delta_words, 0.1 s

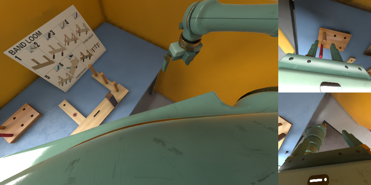R 179 397 306, 1 100 -1, 95 0 31, 110. L -713 475 45, 0 100 -1, 54 1 84, 40. Base. Camera 629, 2 92 39, 100 -2 0

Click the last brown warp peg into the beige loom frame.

R right 0 L right 0 tipaway 0 B500500500
